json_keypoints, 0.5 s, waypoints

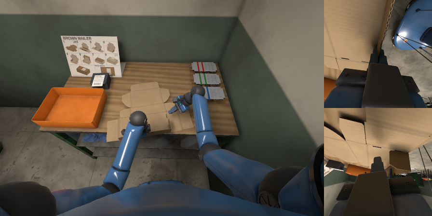R 558 -84 896, -1 59 -81, -88 -39 -28, 0. L 427 87 863, 8 0 -100, -99 -12 -8, 7. Base. Head -3 56. Camera 100 -4 1626, 56 -3 -83, -5 -100 0
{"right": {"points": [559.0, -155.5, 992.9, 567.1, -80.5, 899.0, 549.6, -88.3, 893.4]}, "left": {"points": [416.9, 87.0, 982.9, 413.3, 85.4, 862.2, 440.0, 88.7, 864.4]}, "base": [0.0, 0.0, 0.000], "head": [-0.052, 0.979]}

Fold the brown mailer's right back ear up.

{"right": {"points": [615.5, -230.4, 966.5, 637.6, -149.7, 879.9, 618.7, -155.1, 872.5]}, "left": {"points": [401.6, 88.8, 970.1, 412.4, 86.2, 850.2, 432.2, 88.6, 853.6]}, "base": [0.1, 0.0, 0.000]}
